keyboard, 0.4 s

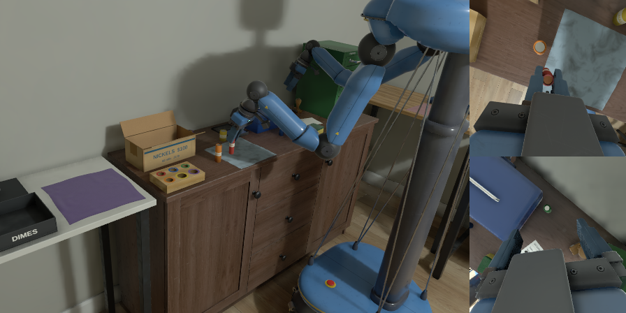R 318 546 2003, -43 90 0, -1 0 100, 94. L 36 600 1396, -32 92 23, 57 0 82, 19. Base. Camera 1511, 3 44 90, 100 -7 0

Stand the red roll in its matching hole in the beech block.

L> a71 r6 s66 q6 x18
